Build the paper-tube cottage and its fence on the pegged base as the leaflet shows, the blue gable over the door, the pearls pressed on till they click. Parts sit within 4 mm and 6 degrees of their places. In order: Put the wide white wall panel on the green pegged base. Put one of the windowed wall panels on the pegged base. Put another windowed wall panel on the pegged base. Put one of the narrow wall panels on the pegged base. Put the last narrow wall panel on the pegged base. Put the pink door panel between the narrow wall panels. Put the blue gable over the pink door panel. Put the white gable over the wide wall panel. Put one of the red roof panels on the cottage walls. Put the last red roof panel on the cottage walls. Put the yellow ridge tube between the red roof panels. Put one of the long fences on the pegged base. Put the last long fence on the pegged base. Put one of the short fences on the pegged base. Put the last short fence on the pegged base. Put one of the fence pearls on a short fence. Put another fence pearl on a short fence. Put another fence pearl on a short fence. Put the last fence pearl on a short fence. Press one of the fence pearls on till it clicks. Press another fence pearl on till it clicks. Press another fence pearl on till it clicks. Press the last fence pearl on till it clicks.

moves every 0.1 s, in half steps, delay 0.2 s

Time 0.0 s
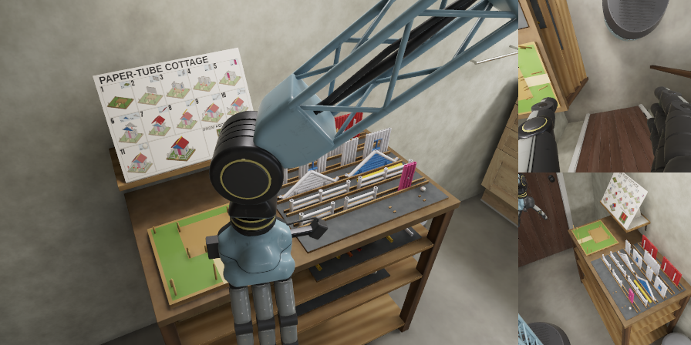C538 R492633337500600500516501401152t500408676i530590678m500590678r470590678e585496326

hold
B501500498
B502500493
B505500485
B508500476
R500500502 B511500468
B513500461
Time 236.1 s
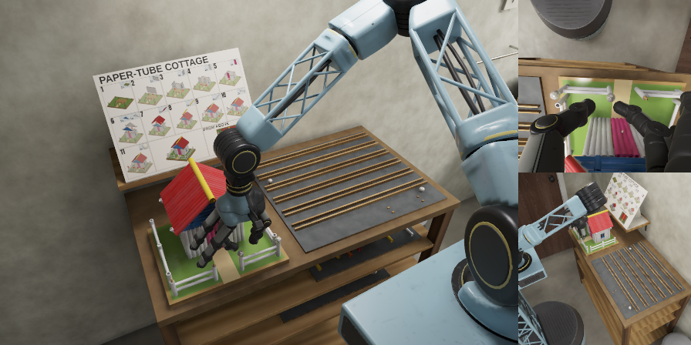C538 R483686417500600501408500460029t500472676i530621660m500525678r470621660e571550446

R600500552i500501499r500501499e600482494
R600502552i500501499e600484490
R602504552e598488487
R602506554e597490483
R600506554500502500500e593492481
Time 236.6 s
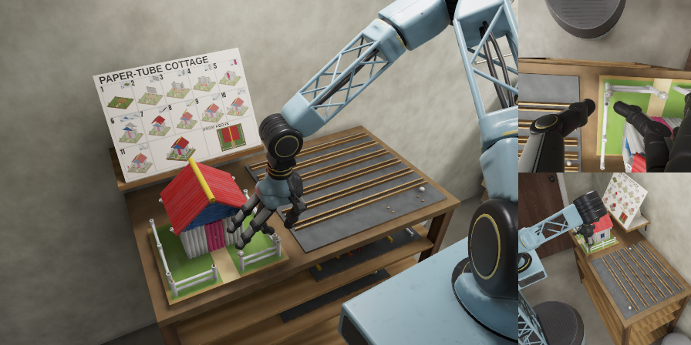C538 R507686430499600500408500460030t500472676i530624657m500525678r470624657e596546445

R598508555e589494479
R598510555e585496477
R600512554502502498500e583502475
R600512554e581502473
R598514553e579504471
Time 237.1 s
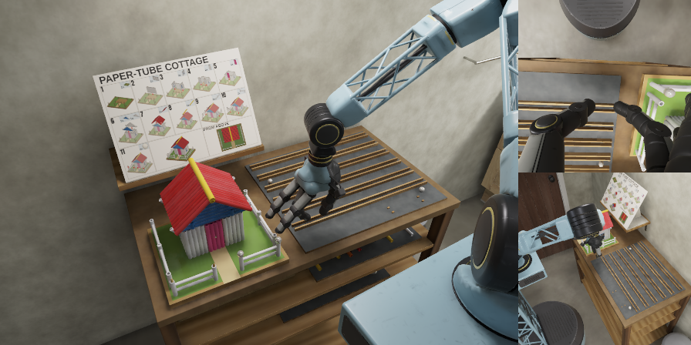C538 R531688442499600500408499461030t500472676i530625657m500525678r470625657e620545440

R598514553e575506469
R598514555500502500500e573508469
R600512554e569508468
R600514554e565510468
R598514555502502498500e561512470
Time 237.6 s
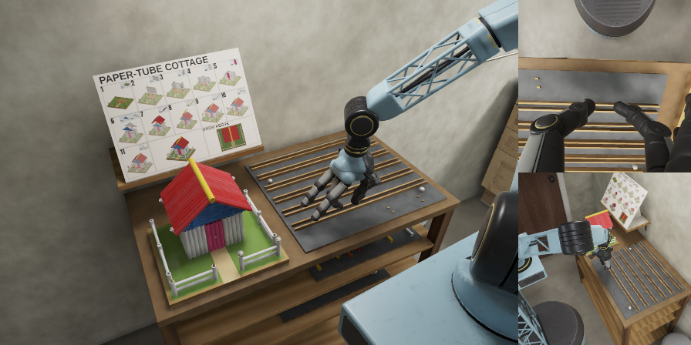C538 R559691457500600500407500462030t500472676i530625657m500525678r470625657e641546432

R598514553e559514470
R600512554e557516470
R600514554500502500500e555518470
R598514555e551520472
R598514555502502500500e547522474
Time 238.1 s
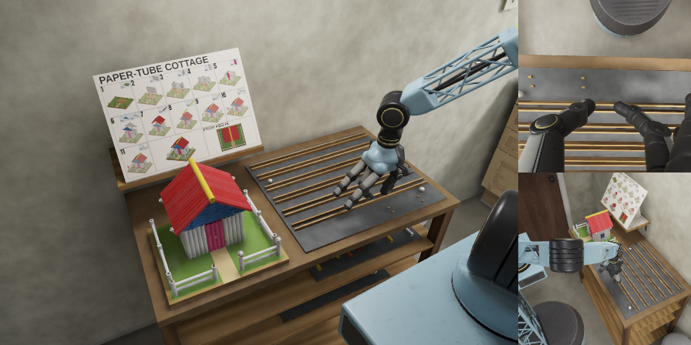C538 R584695471500600500407500463030t500472676i530625657m500525678r470625657e657550424

R600512554e545524474
R600514552502502498500e541526477
R600514552e537530481
R594512553e533532485
R580510543e526524487
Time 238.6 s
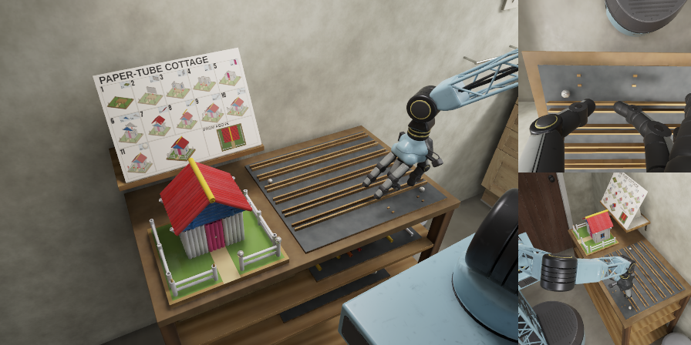C538 R610698484500600500407500464030t500472676i530625657m500525678r470625657e670557417

R557508530e518518491
R529504515
R508500506
hold
hold
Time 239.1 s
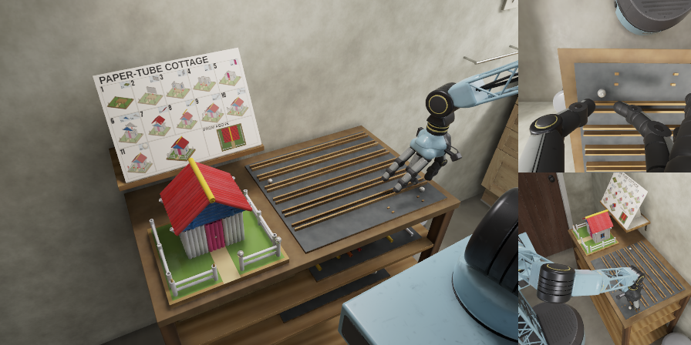C538 R625700492500600500407500464030t500472676i530625657m500525678r470625657e676563414

R504514496500502500500
R510528494
R510536494500502498500
R506532496
R500528498
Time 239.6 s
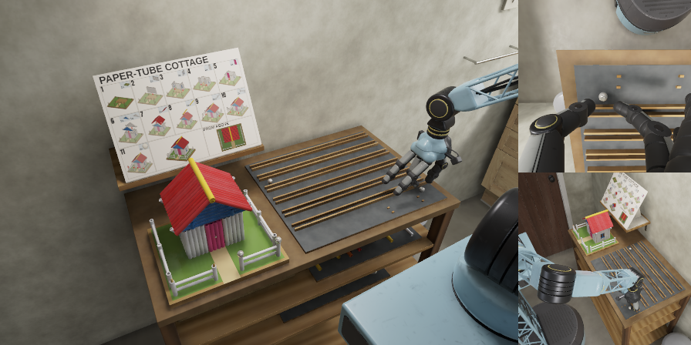C538 R626704492500600500406500465030t500472676i530625657m500525678r470625657e676564415

R500522498e506520504
R502514498e506514500
hold
hold
Rt500499500
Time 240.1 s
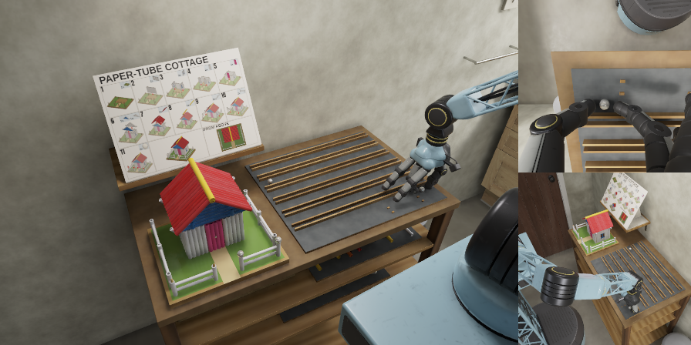C538 R627709491501600500406501466029t500473676i530625657m500525678r470625657e676568416

R500502500t500502500m500498500
Rt500505500m500494500
Rt500509500m500491500
Rt500506500m500495500
Rt500506500m500494500
Rt500504499m500499499
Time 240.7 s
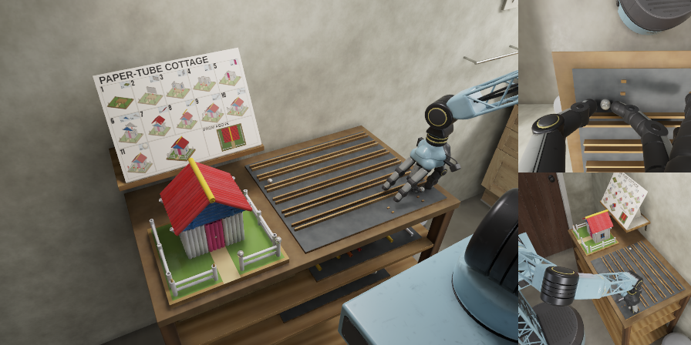C538 R627709491501600500406502466022t500475676i530625657m500521678r470625657e676568416

Rt500505498i500499501m500494498r500499502
Rt500508497i500494505m500490496r500495505
Rt500509497i500493506m500488496r500493506
Rt500509497i500492506r500491507
Ri500492506r500492506
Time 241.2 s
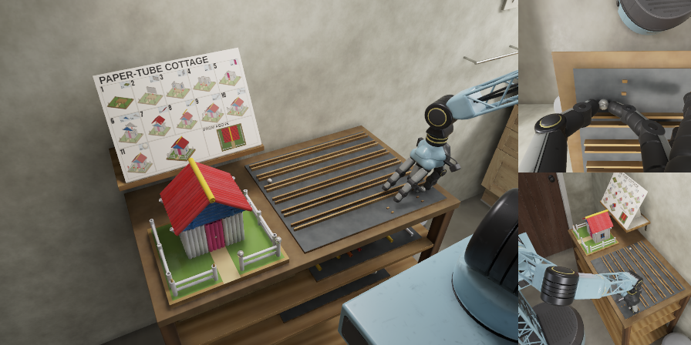C538 R627709491502600500406502466013t500479676i530622659m500515677r470623659e676568416

Ri500492506r500492506
Ri500492505r500492505
R498496500i500492505r500492505
R496478498i500492505r500492505
R490456494t500507498i500492505m500492497r500492505
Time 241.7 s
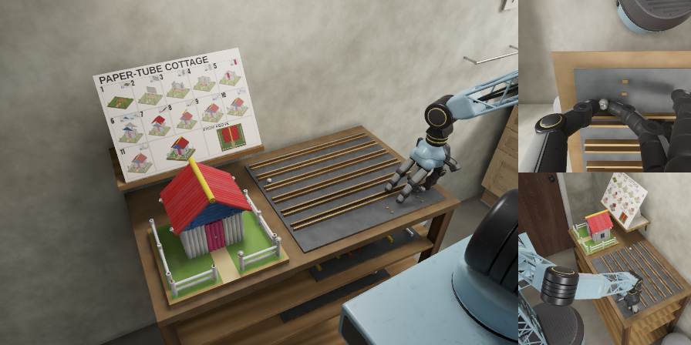C538 R627709491501600500406501466012t500480676i530611667m500515677r470611668e676568416

R469450483t500504499i500492505m500495499r500493504
R441460470i500497502m500496499r500498501e484466499
R416470459t500504499i500502499r500502499e476466507
R406474449i500505497r500504497e466464513
R400476446500498500500i500505497r500504497e459462517
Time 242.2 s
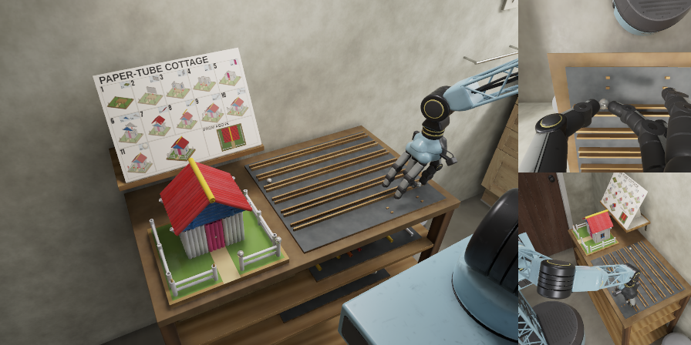C538 R619700487501600501406501466013t500480676i530600674m500515678r470601674e674560415

R398478448m500494498e457468520
R398476448498498502500i500501500m500495498r500501499e453468522
R398476448r500501500e451472524
R400476448t500505498i500499501m500494497r500499501e449474524
R400478448t500504498i500501499m500495498r500500501e447478526
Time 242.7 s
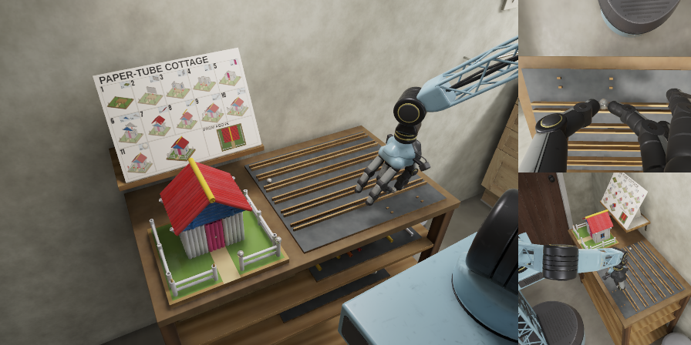C538 R593694474501600501406501465012t500480676i530606671m500515678r470605671e663551419

R400480448m500494498r500499500e443480528
R398482446498498500500t500505498i500500499m500493498r500498501e439484530
R398484446t500506498i500496502m500492497r500497501e437486532
R398484448t500507498i500493504m500491497r500494503e433488532
R398486448t500506498i500492504m500492497r500493503e431492532
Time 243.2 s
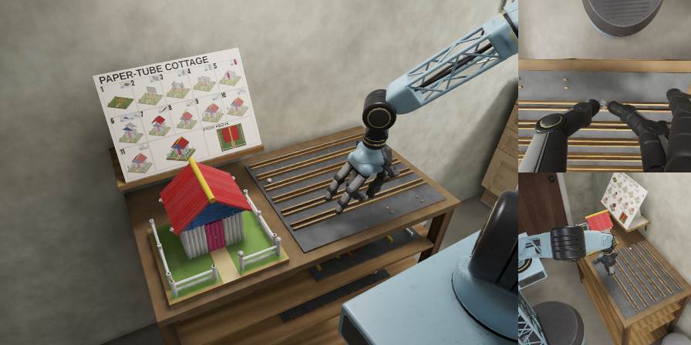C538 R567689461501600501407501464012t500480676i530605671m500515678r470604672e649544426

R398490446498498502500t500506498m500491497r500494503e427496533
R398490446t500507498i500495502m500489496r500496502e423498533
R398492448t500506498m500491497e419500533
R398494448500498500500t500507497m500490496e415504531
R398496448m500489496e415508531
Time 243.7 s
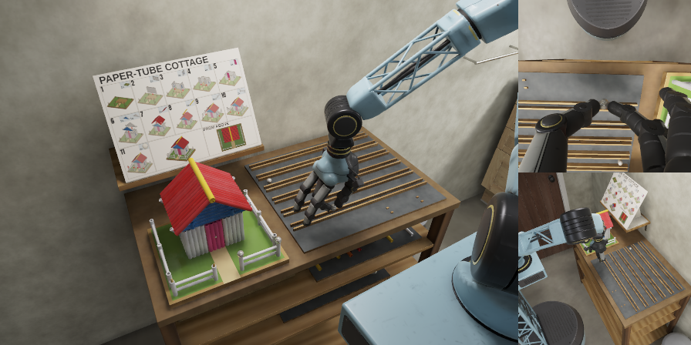C538 R541686448501600500407501463011t500480676i530596675m500515677r470596675e630542435

R398498446t500508497e409512529
R398498446498498502500t500507498m500490496r500499500e407510525
R398498446m500489496e405512521
R398498448t500506498i500499501m500491497e403514517
R398498448500498500500m500492497e400516514
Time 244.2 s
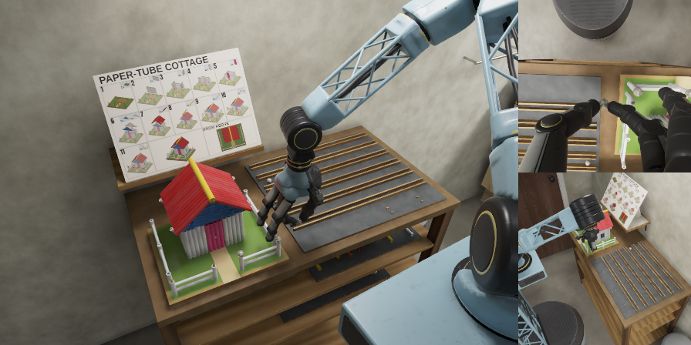C538 R515685434501600500408501462011t500480676i530595676m500515677r470595676e606544442

R398498448m500491497e400518510
R398498448m500492497e402520505
R398500448t500503499i500503498m500496499r500503499e402520503
R398500448500498502500i500507496r500507497e402520497
R398498448t500504499i500508496m500494498r500508497e402522493
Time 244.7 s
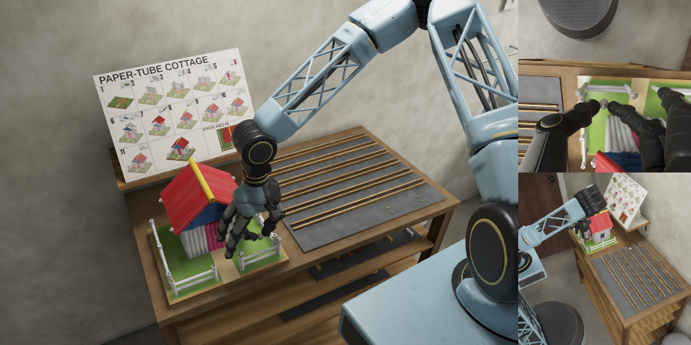C538 R491685422501600500408501461012t500480676i530595677m500515678r470594676e581548445

R404498449i500507497r500507497e408522489
R412500455t500503499i500505497m500495498r500505497e416522489
R437510466i500504498r500504498
R463518479r500503498
R486514493
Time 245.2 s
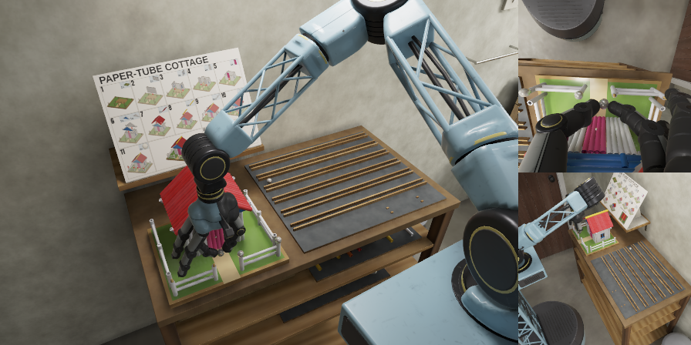C538 R464685408501600500408501460012t500480676i530604672m500515678r470604672e556553444

hold
R502500500500498500500
hold
hold
R500500500
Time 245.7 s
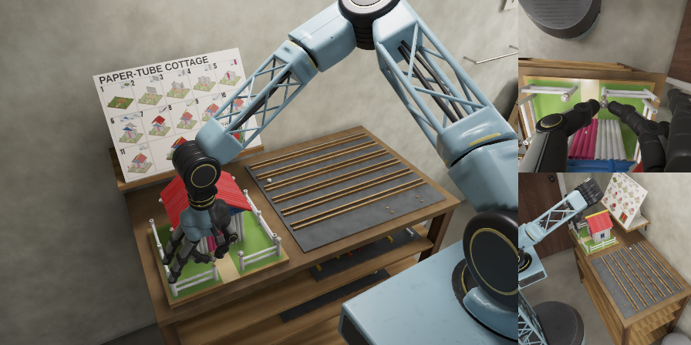C538 R461687407500600500408501460012t500480676i530607670m500515678r470606670e551555443

R500504500
R500510502
R500512502
R500512500
R500512500
R500512500
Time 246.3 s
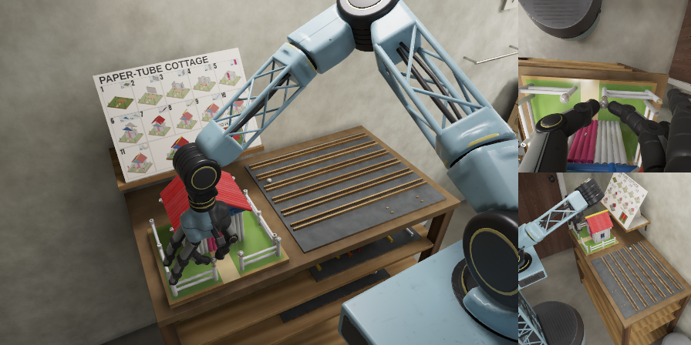C538 R461689407501600500409501460012t500480676i530607670m500515678r470606670e550556443

R500510500
R500506500
hold
hold
hold
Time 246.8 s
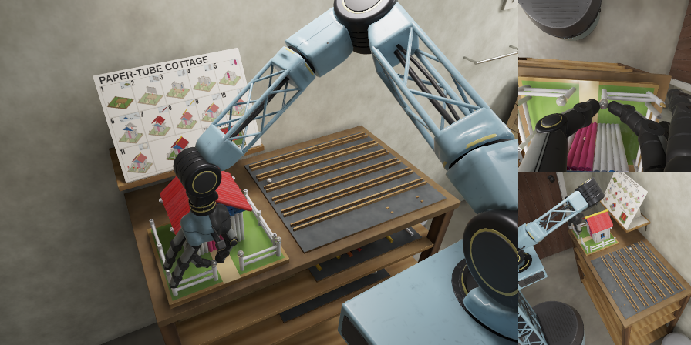C538 R461692407500600500409501460012t500480676i530607670m500515678r470606670e549558444

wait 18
Rt500502499m500497499
R502498500t500501500m500499500
Rt500499500m500501500
R500496500
Rt500499500m500501500
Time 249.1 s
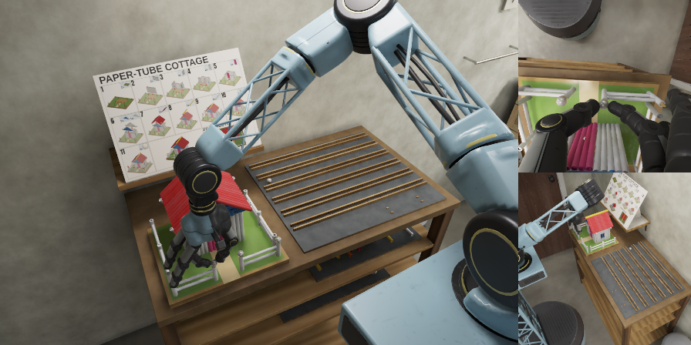C538 R461692407500600500409501460013t500479676i530607670m500516678r470606670e549558444

R500496500t500498500m500501500
Rt500496500m500504500e506504504
R502494500t500493500i500508495m500508500r500508495
R504480502500498502500t500491500i500513491m500511500r500513491
R508464508500496504500t500489500i500513490m500512500r500514490
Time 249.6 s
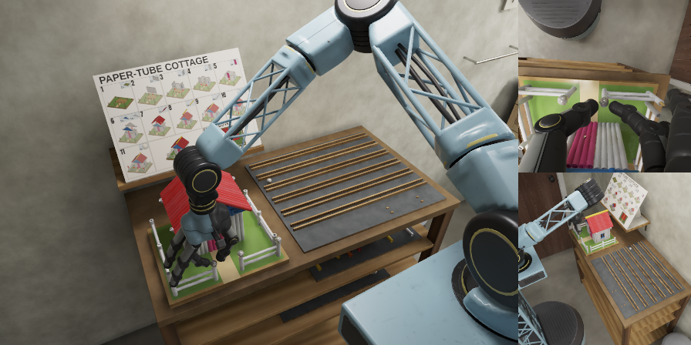C538 R461691407500600500409501460018t500477676i530607670m500518678r470606670e550557444

R525470521498488508500t500488499i500510492m500512500r500510492
R543488536498480514500t500488499i500507494m500512500r500507495e585492521
R560500550499474518500t500488500m500512500e609502528
R568502554499470522500m500509500e625504526
R570504558499468522500t500495500i500501499r500501499e633512523
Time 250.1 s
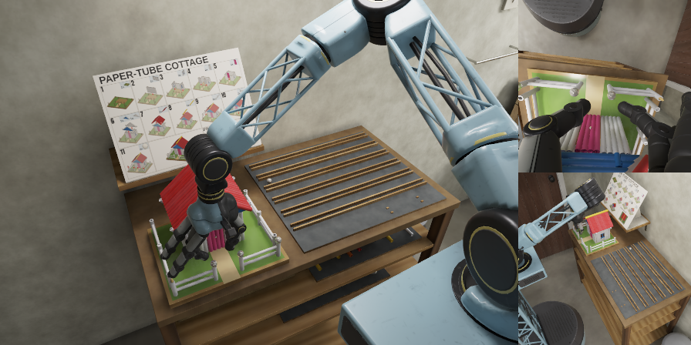C538 R466686411495600500412496452048t500463676i530623659m500534678r470622659e560554445

R570506560499468522500e637520519
R570506560501468522500e641528513
R570506558501468522500e642536507
R570506558499468522500e644548503
R566506562499468522500e644560499
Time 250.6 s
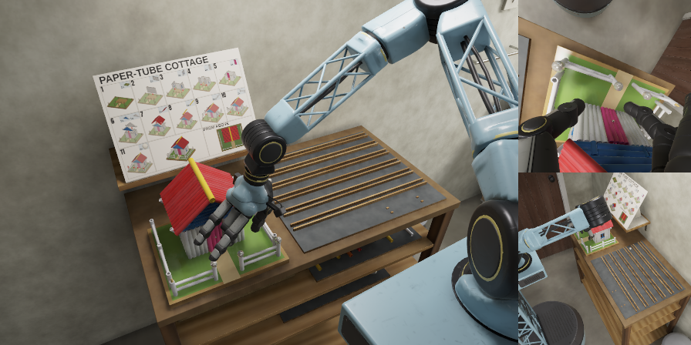C538 R483687425477597495431480430065t500455676i530624657m500543678r470624657e594557450

R562506566499468522500e638572493
R557506570501468522500e628586487
R545506580501470520500e612598488
R535506591501470520500e592606489
R518506601501472518500e558610496
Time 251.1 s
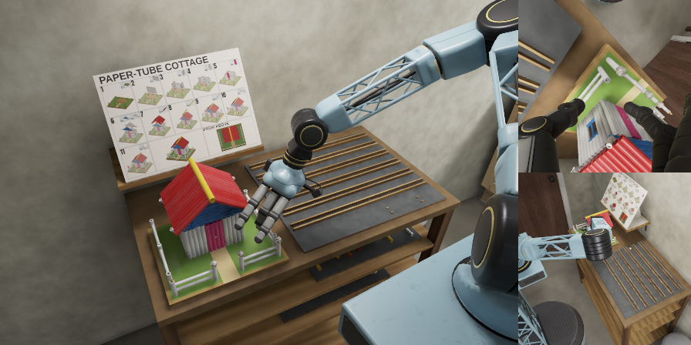C538 R499688441462591486459469414065t500455676i530624657m500543678r470624657e629573449

R504506610501476516500e526604503
R490504612500480514500e496588510
R478504613500482512500e471570517
R470502609500484510500
R468502609502486510500e441558524
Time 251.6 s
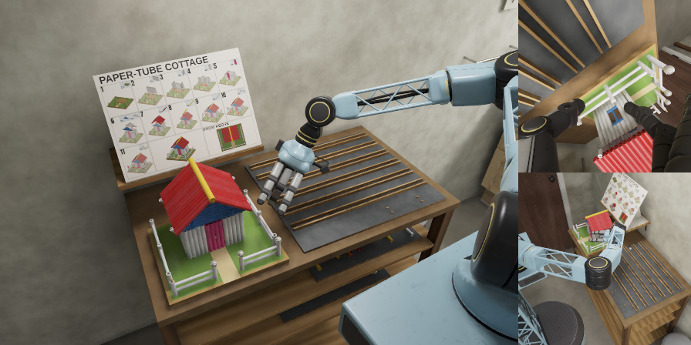C538 R503689466453584475485464408065t500455676i530625657m500543678r470624657e642600449

R469506599502488508500e439552522
R473514587502490508500e443544518
R480528561502494504500e452538514
R489536532502498502500
R496532510
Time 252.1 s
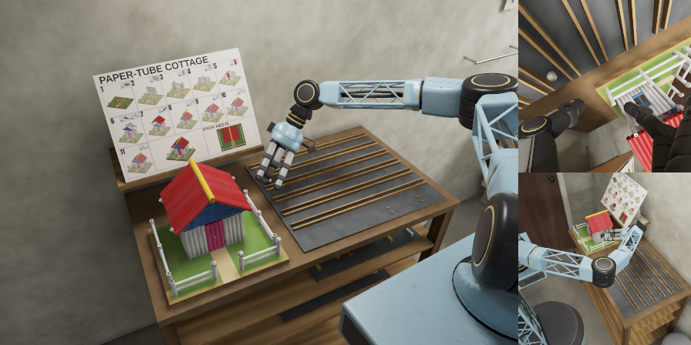C538 R497690490450580468499463407065t500455676i530625657m500543678r470624657e628615454

hold
hold
hold
R498520498
R496540496
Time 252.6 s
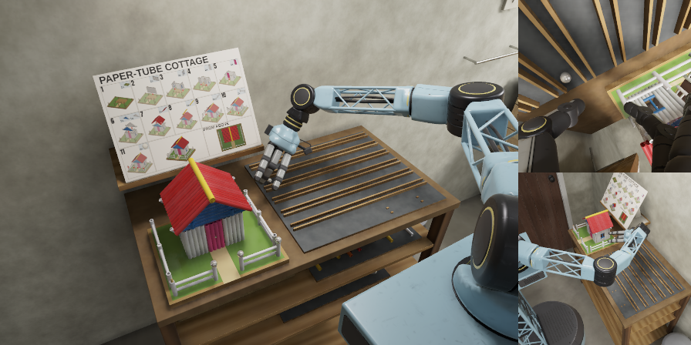C538 R495696496449580468502463407065t500455676i530624657m500543678r470624657e625619455

R496550494
R498542496
R504526500
R508510504
R512500506
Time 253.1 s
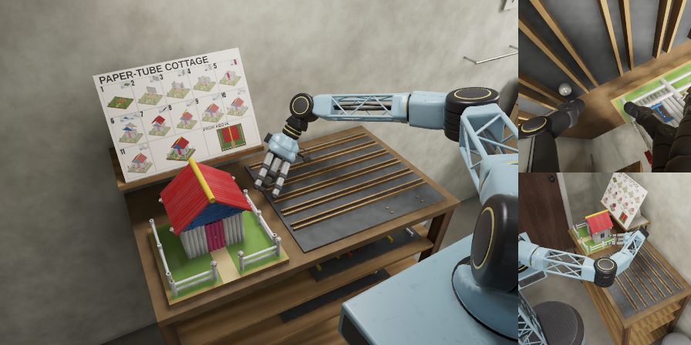C538 R495704496449580468502463407065t500455676i530625657m500543678r470624657e623623455

R512500506t500499500
R514500505
R518500507e512508496
R520500509
R522500511
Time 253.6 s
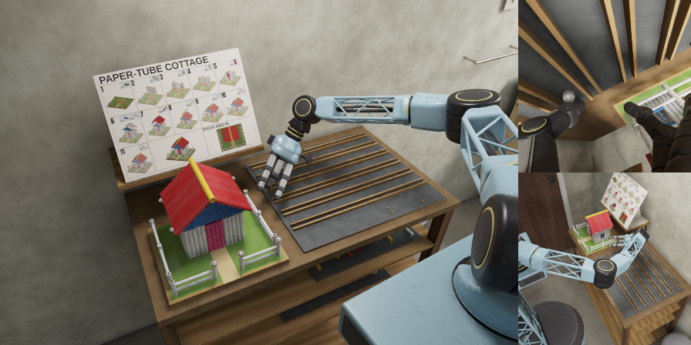C538 R497706497449580468502464407065t500455676i530625657m500543678r470624657e625624454

R522500511
R522500511
R520500511
R522500511
R522500511t500499500
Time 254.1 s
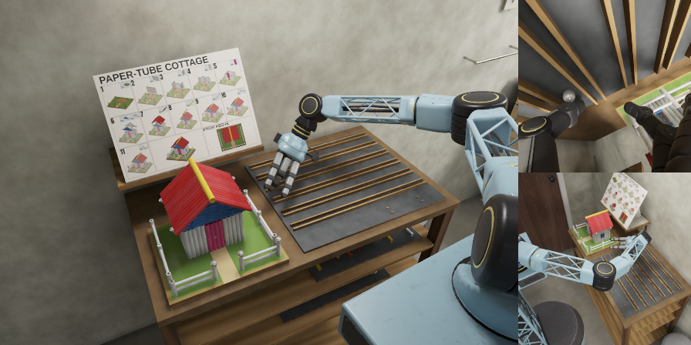C538 R503706499449580468502464407065t500455676i530625657m500543678r470624657e628624453

R520496509
R506484504
R494470498
R492460496e504484500
R496460498
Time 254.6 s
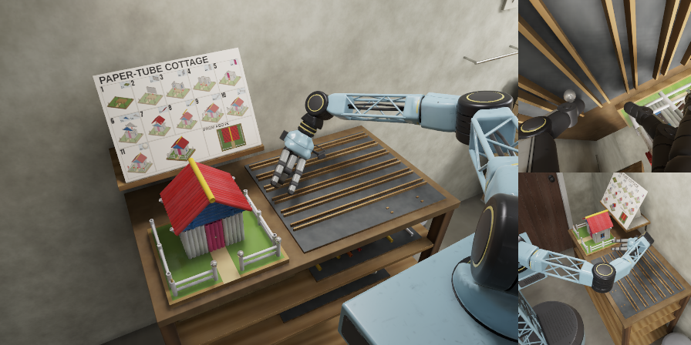C538 R507704502449580468502464407066t500454676i530625657m500543678r470624657e630623453

R500474500
hold
hold
hold
R504490500500504498500t500502500m500498500
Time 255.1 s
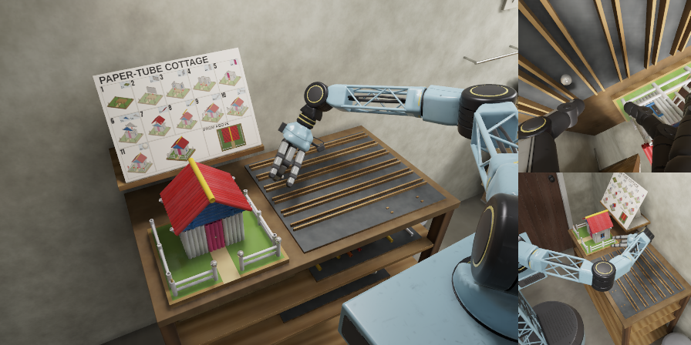C538 R506697501449580468501464407066t500454676i530625657m500543678r470624657e631620453

R506482500500508494500t500505500m500495500
R510488500500518488500t500509500m500491500
R512504500501526484500t500511500m500489500
R516512499501530480500t500512500m500488500
R518512499499532478500t500508500m500494500
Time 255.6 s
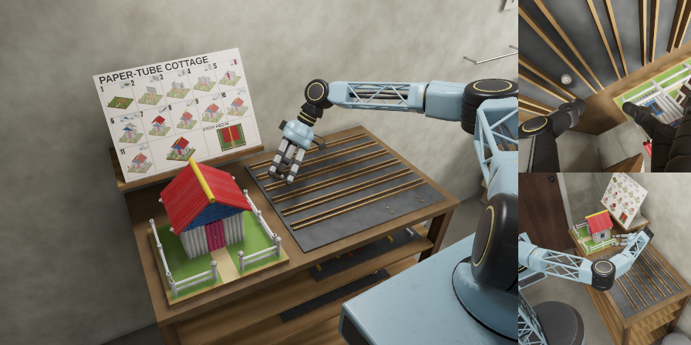C538 R507695501450582471494464407058t500458676i530625657m500539678r470624657e632616453

R518512499499534478500t500508498i500498502m500487497r500498502e496448502
R518514499501532478500t500501500i500500499m500498500r500501500
R518514501501532478500t500503500i500500499m500498500
R516512501501532478500t500506499i500499500m500492498r500499501
R516512499499532476500t500517495i500497503m500474490r500496504
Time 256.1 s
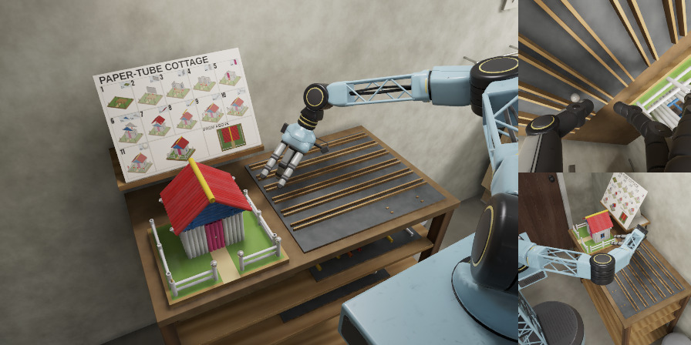C538 R512699502460590484462468413031t500470675i530623658m500524677r470624658e633602453

R516512499499532476500t500501501i500501500m500501501r500501499
R516514501501532478500r500502498e462454505
R516514499501532478500
R518514499501534478500
R514510504499534476500t500499500
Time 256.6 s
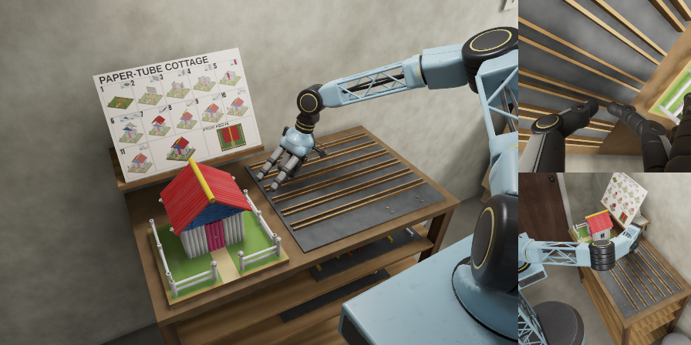C538 R516702502475597494433479429019t500476675i530624657m500518677r470624658e625588454

R509498518499532476500
R499482532501530478500
R482474543501526482500e430484508
R464478545500520486500e426502511
R453494536500512490500e432518512
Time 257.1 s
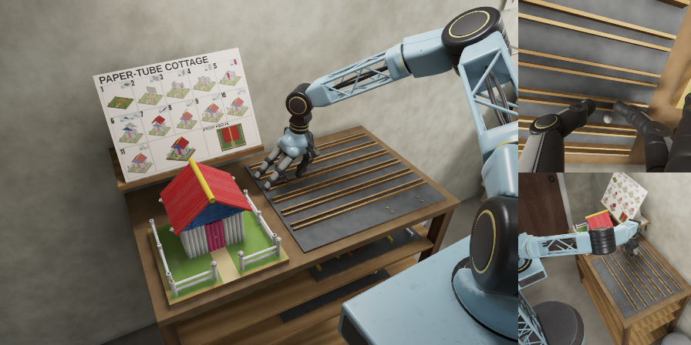C538 R520703506493600499413494451029t500473676i530625657m500525678r470625657e611578455

R455508524
R470510509
R488506504
hold
hold
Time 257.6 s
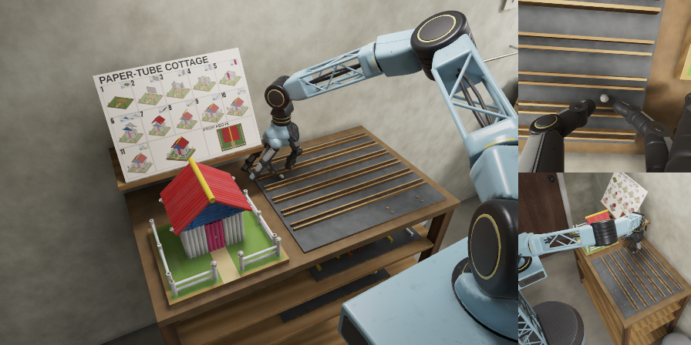C538 R510701514501600499408500460029t500473676i530625657m500525678r470625657e597581458

R502516500
R504534500502500502500
R504540500
R502532500
R500518500
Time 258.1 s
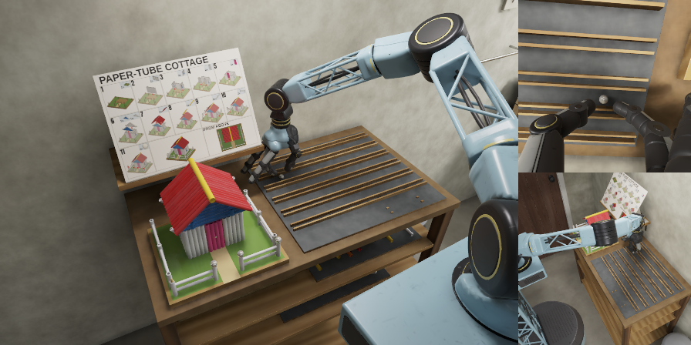C538 R510705514500600500408500460029t500473676i530625657m500525678r470625657e596582458

R500508500
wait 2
R500500500
R500502500
hold
Rt500499500
hold
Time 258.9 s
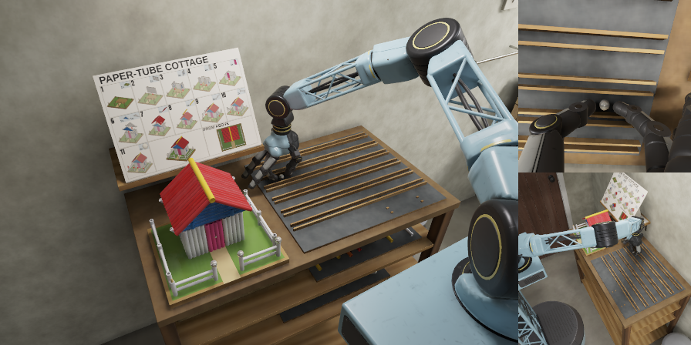C538 R511709514500600501408500460028t500473676i530625657m500525678r470625657e596585459

hold
Rt500503500m500496500
Rt500507500m500495500
Rt500510500m500494500
Rt500505500m500494500
Rt500505500m500494500
Rt500501499m500498499
Rt500505499i500498502m500494498r500498502
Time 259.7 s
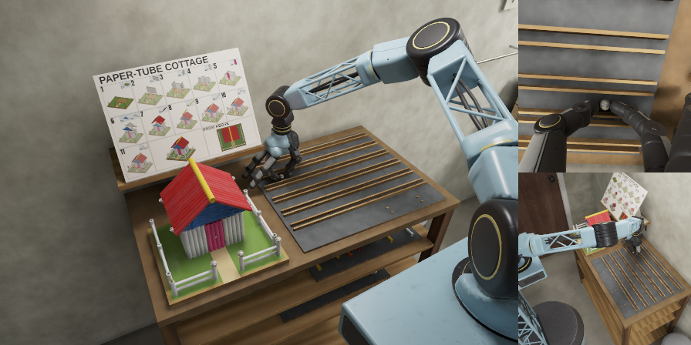C538 R511709514500600501408500460017t500479676i530625657m500519678r470625657e596584459

Rt500508497i500494505m500491496r500493506
R498502498t500510497i500493506m500489496
Ri500493506r500493506
Ri500492506r500492506
Ri500492506r500492506
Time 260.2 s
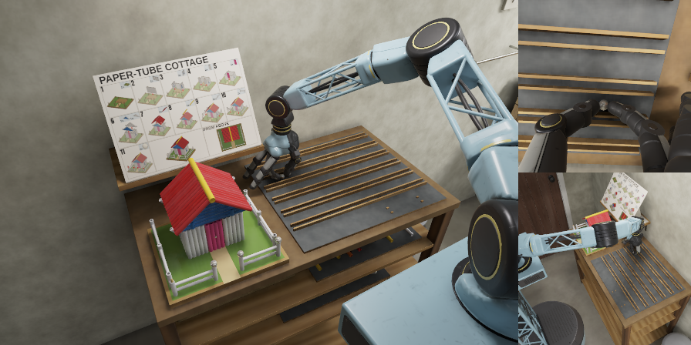C538 R511709514500600501408500460012t500480676i530620661m500515677r470620661e596584459

Ri500492506r500492506
Ri500492505r500492505
hold
R500492496i500498501r500498501
R506474492i500496502r500496502e514482496
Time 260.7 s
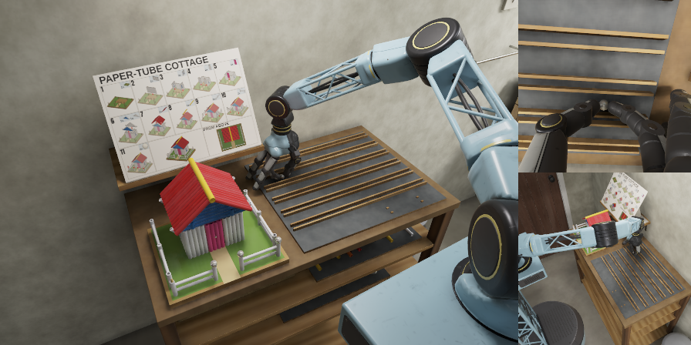C538 R511709514500600501408500460011t500480676i530609670m500515677r470609669e596584459

R521460475i500495503r500495503e532466491
R542462448e551450484
R557468428e565440478
R565470418e571438473
R569470413e571438469
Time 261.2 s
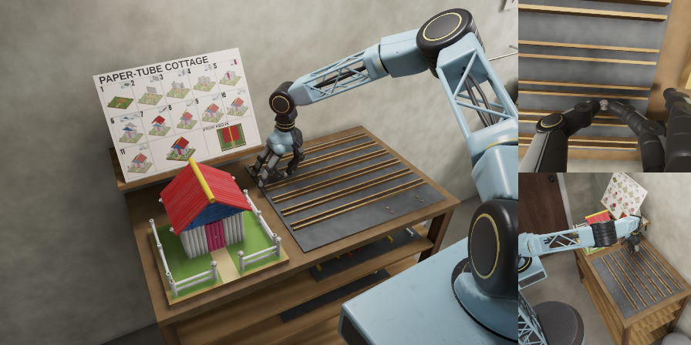C538 R515703509500600501408500460011t500481676i530602674m500515677r470602674e602578457

R571470411e567438466
R569470410e563438462
R563468408e557436458
R551468402e545438458
R536470397e531440461
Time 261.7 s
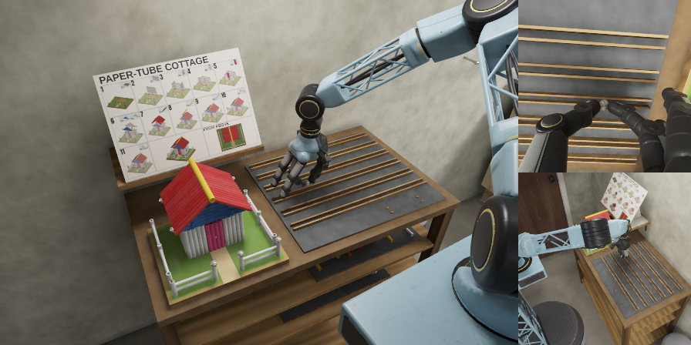C538 R530697489500600501408500460011t500481676i530601674m500515677r470601674e619561448

R514472393e511444468
R490476390e489450476
R466478395e468460487
R444482402e450472498
R429486412e434482506
